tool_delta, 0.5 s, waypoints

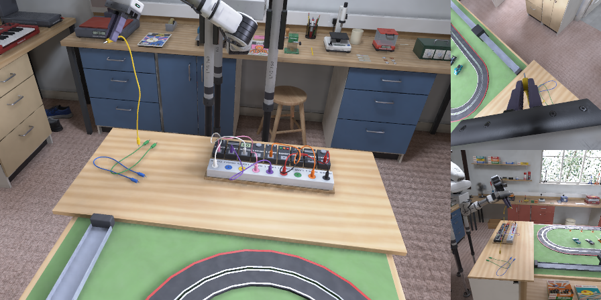R -329 350 1053, -39 80 -46, -76 0 65, 11. Base. Camera 890, 1 58 81, 100 -2 0

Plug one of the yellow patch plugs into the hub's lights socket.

R523347532536490448489 B500500500
